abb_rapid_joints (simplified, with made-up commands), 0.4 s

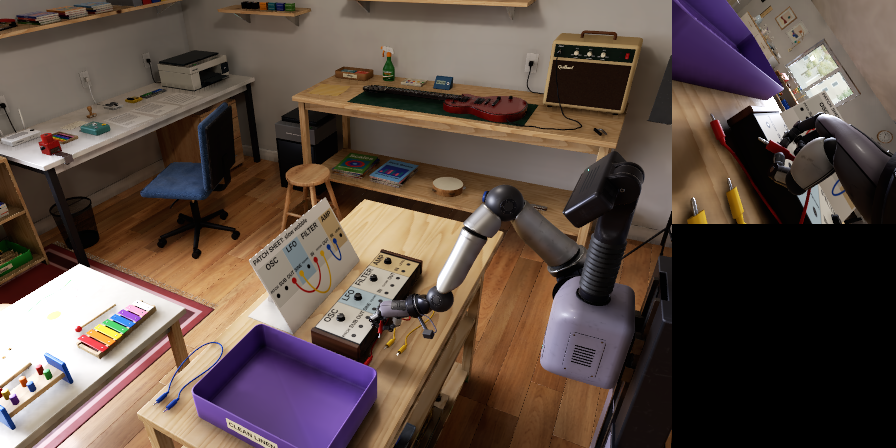R joints 137 -2 28 115 26 42 -38, 543 33 74, 41 2 -91, 87 28 40, 1, tips 14 29 90, 17 47 91, 5 38 53, -9 35 47. Torso joints 700. Base. Camera 143 1022 1068, 40 -76 -52, -90 -44 -4
MoveAbsJ [136.6,-1.6,28.2,114.7,26.4,42.1,-37.8], v10, fine, tool0;
g_MoveTo 1.1;
Set_thumb [14.2,28.6,89.8];
Set_index [16.5,46.9,91.3];
Set_middle [5.3,37.6,52.8];
Set_ring [-8.7,35.5,47.2];
Set_torso [699.9];
Set_base [0.0,0.0,0.0];

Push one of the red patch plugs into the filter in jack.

MoveAbsJ [139.3,-1.3,21.7,119.0,12.6,48.4,-42.0], v150, fine, tool0;
g_MoveTo 0.3;
Set_thumb [17.2,40.6,83.8];
Set_index [17.6,36.1,85.1];
Set_middle [5.3,37.7,52.9];
Set_ring [-8.7,36.4,47.2];
